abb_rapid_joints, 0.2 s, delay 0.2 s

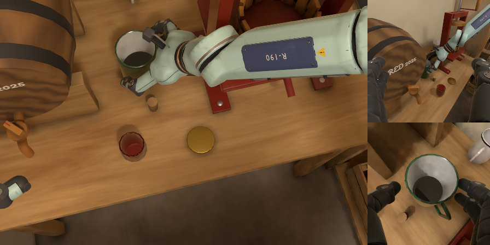R joints -8 65 15 88 81 -12 -29, 746 111 113, 48 43 -77, 71 -70 5, 104, tips 0 -64 177, 15 63 178, -15 63 178. L joints 44 13 -2 117 41 85 -68, 525 376 400, 62 -73 -28, -74 -67 11, 152, tips 0 92 177, 15 -91 178, -15 -91 178. Torso joints 480. Camera 333 124 939, 29 -7 -95, -23 -97 0
T_ROB_R: MoveAbsJ [-8.0,64.9,14.5,87.7,81.4,-12.3,-28.6], vmax, fine, tool0;
T_ROB_R: g_MoveTo 104.4;
T_ROB_R: Set_thumb [0.0,-64.3,176.6];
T_ROB_R: Set_index [15.2,62.6,178.2];
T_ROB_R: Set_middle [-15.2,62.6,178.2];
T_ROB_L: MoveAbsJ [44.4,12.7,-2.4,116.6,40.7,84.8,-68.1], vmax, fine, tool0;
T_ROB_L: g_MoveTo 152.3;
T_ROB_L: Set_thumb [0.0,92.1,176.6];
T_ROB_L: Set_index [15.2,-90.6,178.0];
T_ROB_L: Set_middle [-15.2,-90.6,178.0];
Set_torso [479.8];

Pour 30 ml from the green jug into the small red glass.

T_ROB_R: MoveAbsJ [-7.9,69.6,14.2,83.1,79.1,-11.9,-27.7], vmax, fine, tool0;
T_ROB_R: g_MoveTo 104.2;
T_ROB_R: Set_thumb [0.0,-65.1,177.3];
T_ROB_R: Set_index [15.2,62.2,178.2];
T_ROB_R: Set_middle [-15.2,62.2,178.2];
T_ROB_L: MoveAbsJ [44.4,12.7,-2.4,116.6,40.7,84.8,-68.2], vmax, fine, tool0;
